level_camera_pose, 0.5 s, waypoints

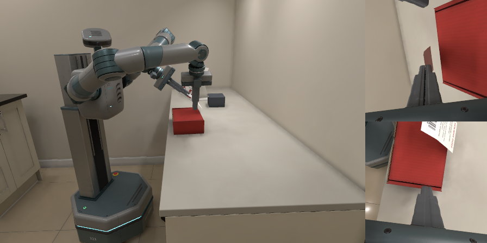R 53 271 957, -2 96 29, 100 0 8, 0. L 17 236 1095, 80 60 6, -60 80 -4, 0. Base. Camera 1274, -1 34 94, 100 2 0
R513568489498596529600500508000 L504559524580560506440580496000 B500500500

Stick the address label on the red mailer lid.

L500560514580560506440580496000
